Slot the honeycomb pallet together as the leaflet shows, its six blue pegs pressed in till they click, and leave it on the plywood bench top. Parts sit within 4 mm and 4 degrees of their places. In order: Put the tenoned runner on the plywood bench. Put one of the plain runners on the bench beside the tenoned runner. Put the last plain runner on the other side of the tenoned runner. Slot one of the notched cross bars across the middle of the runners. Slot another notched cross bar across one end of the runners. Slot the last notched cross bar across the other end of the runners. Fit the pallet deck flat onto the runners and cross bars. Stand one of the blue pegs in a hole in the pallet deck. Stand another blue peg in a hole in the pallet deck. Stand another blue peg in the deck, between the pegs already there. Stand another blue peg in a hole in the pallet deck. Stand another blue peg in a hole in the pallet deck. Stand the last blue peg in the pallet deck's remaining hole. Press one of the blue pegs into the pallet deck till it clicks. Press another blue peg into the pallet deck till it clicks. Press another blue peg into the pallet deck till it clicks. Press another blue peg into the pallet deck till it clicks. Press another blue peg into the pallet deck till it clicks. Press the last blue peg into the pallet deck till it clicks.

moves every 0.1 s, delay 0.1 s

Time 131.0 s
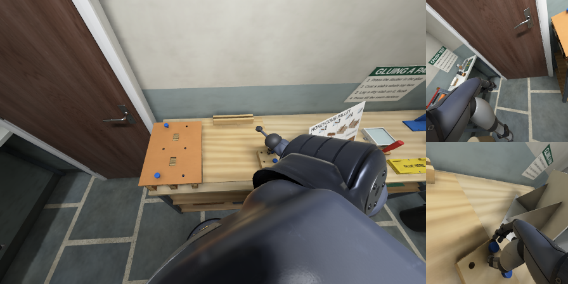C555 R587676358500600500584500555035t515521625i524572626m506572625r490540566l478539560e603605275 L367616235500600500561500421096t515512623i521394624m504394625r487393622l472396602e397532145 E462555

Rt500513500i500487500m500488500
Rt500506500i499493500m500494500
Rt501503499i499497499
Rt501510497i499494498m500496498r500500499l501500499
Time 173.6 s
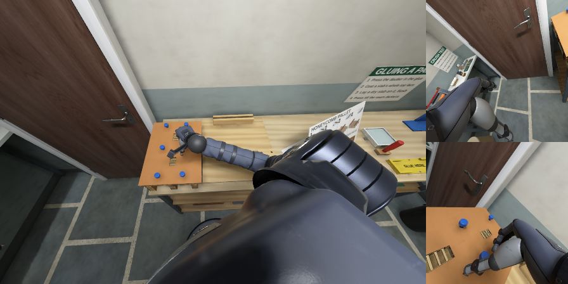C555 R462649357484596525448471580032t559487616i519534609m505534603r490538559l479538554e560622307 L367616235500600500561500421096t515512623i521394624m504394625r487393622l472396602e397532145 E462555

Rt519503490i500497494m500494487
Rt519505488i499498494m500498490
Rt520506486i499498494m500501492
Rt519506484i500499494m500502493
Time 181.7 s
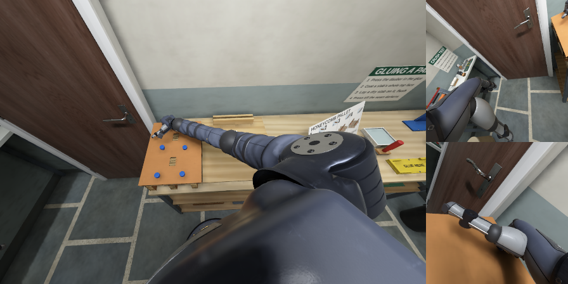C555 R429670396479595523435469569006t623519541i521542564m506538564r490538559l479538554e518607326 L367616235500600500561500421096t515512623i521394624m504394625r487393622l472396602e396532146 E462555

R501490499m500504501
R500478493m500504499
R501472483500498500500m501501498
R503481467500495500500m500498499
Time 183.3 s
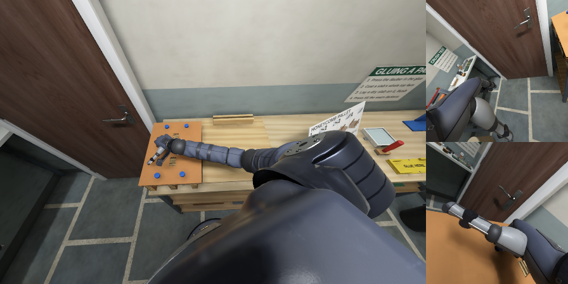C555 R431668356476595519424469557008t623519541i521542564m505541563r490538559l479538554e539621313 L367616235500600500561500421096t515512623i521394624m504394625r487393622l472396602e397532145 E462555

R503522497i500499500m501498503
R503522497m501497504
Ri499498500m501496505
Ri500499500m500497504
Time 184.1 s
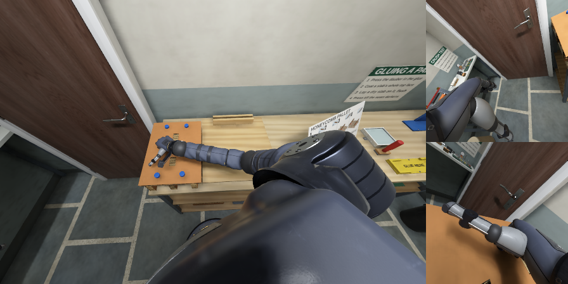C555 R431671356475595519424469557007t623519541i520542564m505539564r490538559l479538554e538621313 L367616235500600500561500421096t515512623i521394624m504394625r487393622l472396602e396532146 E462555

hold
Rm500502501
R501510500m502499501
R501500500m503496501
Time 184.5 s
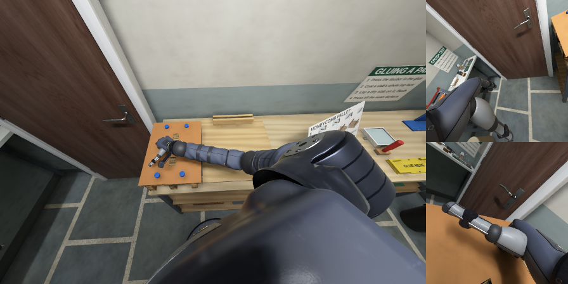C555 R431671356475595519424469557009t623519541i520542564m505543563r490538559l479538554e538621312 L367616235500600500561500421096t515512623i521394624m504394625r487393622l472396602e396532146 E462555

R500488500m504494501
R499476494m504494500
R500472483m500499499e506499502
R502482466m498502499e507505490
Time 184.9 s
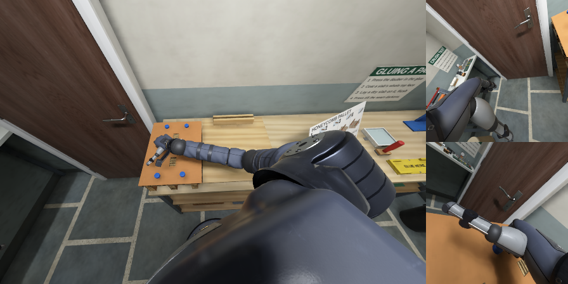C555 R432663351477596518424471557005t623519541i520542564m508537565r490538559l479538554e541621312 L367616235500600500561500421096t515512623i521394624m504394625r487393622l472396602e397532145 E462555

R503494453m497503499e506511478
R503500448m498502500
R502500449
R502500452m500501500
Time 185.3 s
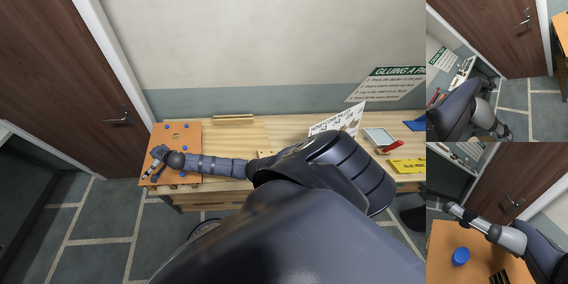C555 R433661330476595518424470557007t623519541i520542564m505540564r490538559l479538554e544626301 L367616235500600500561500421096t515512623i521394624m504394625r487393622l472396602e397532145 E462555

R503502458
R502507470
R501513481
R501517491
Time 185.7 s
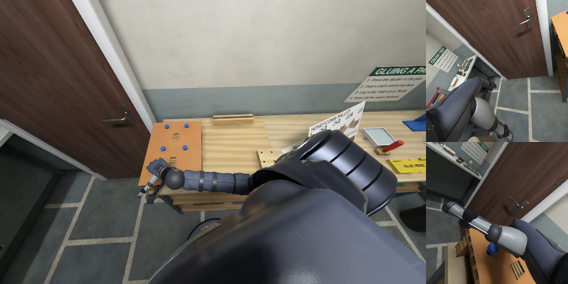C555 R433664316477596518424470557007t623519541i520542564m506540564r490538559l479538554e544629292 L367616235500600500561500421096t515512623i521394624m504394625r487393622l472396602e397532145 E462555

R500516498e500501498
R501516500
R502517500m500500501
R503519499m500499502
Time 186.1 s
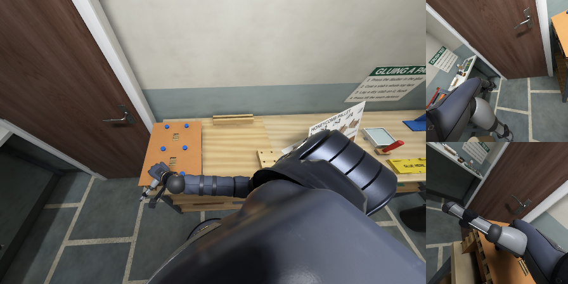C555 R433668316475595519424469557008t623519541i520542564m506541562r490538559l479538554e544630291 L367616235500600500561500421096t515512623i521394624m504394625r487393622l472396602e396532145 E462555

R503521497m500498504
R502519498m499497505
hold
hold
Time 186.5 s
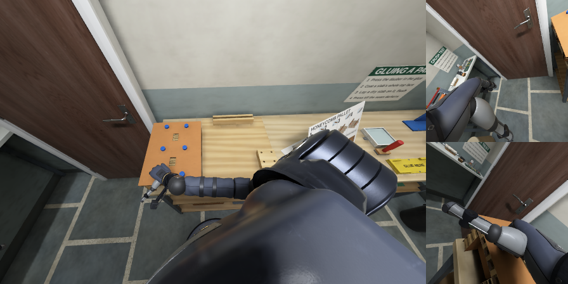C555 R433671315475595519424469557007t623519541i520542564m505539564r490538559l479538554e545630290 L367616235500600500561500421096t515512623i521394624m504394625r487393622l472396602e396532146 E462555

hold
R501500501m501501502
R502488502
R508477503m502502498
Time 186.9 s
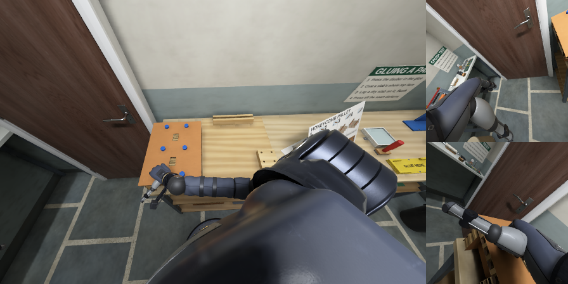C555 R434668315477596518423471557007t623519541i520542564m506540566r490538559l479538554e545630290 L367616235500600500561500421096t515512623i521394624m504394625r487393622l472396602e397532145 E462555

R518472502m500501498e517496510
R535482502e533494509
R548494502e546491504
R550500502e549488501
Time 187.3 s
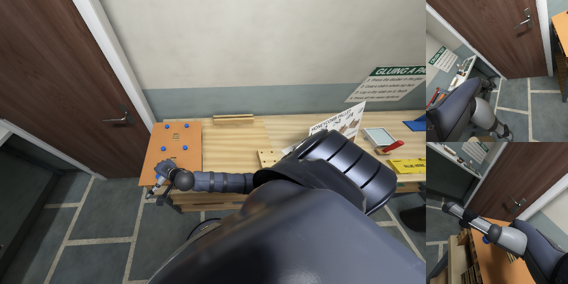C555 R448661316477596518423470557007t623519541i520542564m506541564r490538559l479538554e559627293 L367616235500600500561500421096t515512623i521394624m504394625r487393622l472396602e397532145 E462555

R544502502e544486501
R531507501e531489499
R519512500e519493497
R509515501
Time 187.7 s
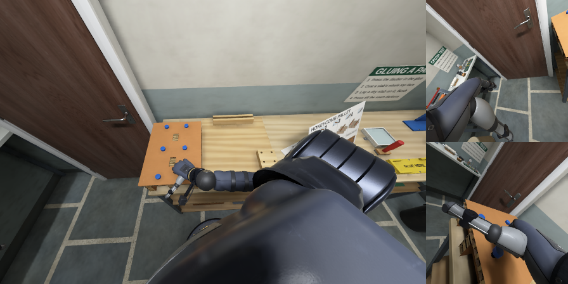C555 R462664316476596518423470557007t623519541i520542564m506541564r490538559l479538554e574622293 L367616235500600500561500421096t515512623i521394624m504394625r487393622l472396602e397532145 E462555

R503517500
R501517499
R501516499
R502519498m500498501
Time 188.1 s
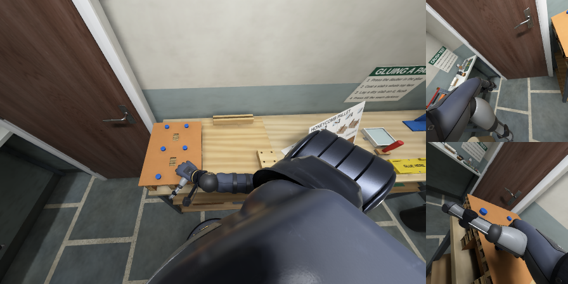C555 R463668317475595519424469557008t623519541i520542564m506541563r490538559l479538554e574623291 L367616235500600500561500421096t515512623i521394624m504394625r487393622l472396602e396532145 E462555

R502521497m500497502
R501514498m499497501
Rm499497502
Rm499498502
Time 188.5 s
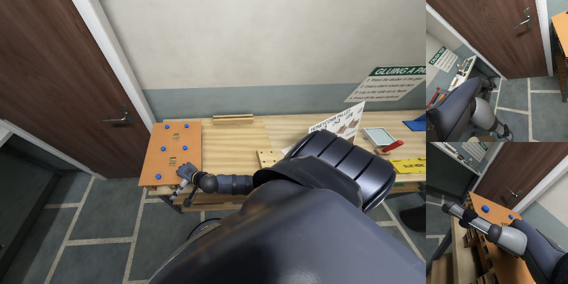C555 R463671317475595519424469557007t623519541i520542564m505539564r490538559l479538554e574623290 L367616235500600500561500421096t515512623i521394624m504394625r487393622l472396602e397532146 E462555

Rm500499502
Rm500501502
R502509498m501502501
R501500499m501502501
R500488500
R499474501m500500499
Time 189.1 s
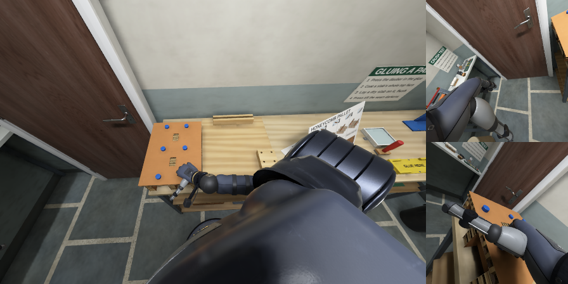C555 R464670316477596518423471557008t623519541i520542564m506541565r490538559l479538554e574623291 L367616235500600500561500421096t515512623i521394624m504394625r487393622l472396602e397532145 E462555

R499463501e500496513
R499458500m500499499e498496516
R500455500m500499500e496497514
R500456500e494498512
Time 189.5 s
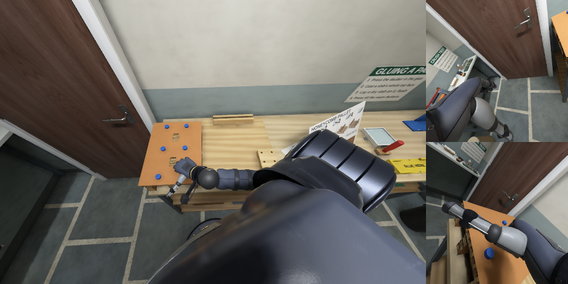C555 R463653316476595518424470557007t623519541i520542564m506541564r490538559l479538554e574621296 L367616235500600500561500421096t515512623i521394624m504394625r487393622l472396602e397532145 E462555

R500459500e491499512
R500466500e490500510
R500473500e491500508
R500482501
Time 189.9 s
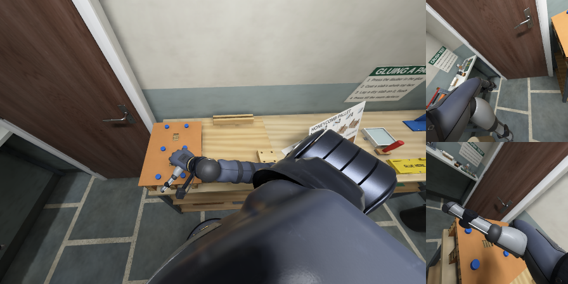C555 R463637316477596518423471557007t623519541i520542564m506540564r490538559l479538554e571621301 L367616235500600500561500421096t515512623i521394624m504394625r487393622l472396602e397532145 E462555

R500489501
hold
hold
hold
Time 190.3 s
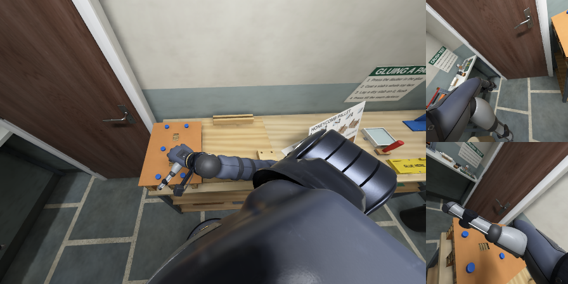C555 R463632317477596518423471557007t623519541i520542564m506540564r490538559l479538554e569621302 L367616235500600500561500421096t515512623i521394624m504394625r487393622l472396602e397532145 E462555

Rt489488531i500498528m499508538r500502507l499501505
Rt468477557i501516554m500555562l500501504
Rt440473566i504551557m496566552
Rt415482550i503559532m500549520l500500502
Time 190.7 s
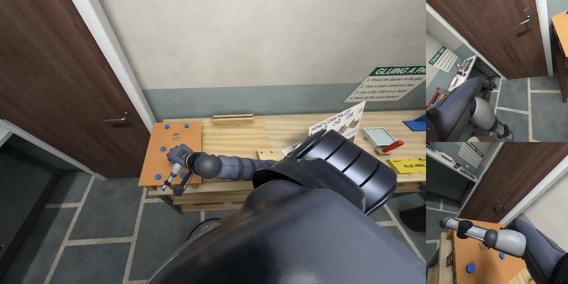C555 R463633317477596518423471557042t603500585i521546608m503567620r490539565l479539558e569621302 L367616235500600500561500421096t515512623i521394624m504394625r487393622l472396602e397532145 E462555

Rt428492526i502546506m503520500
R500499500i500521497m503509499
Ri500509498
Rt492501500
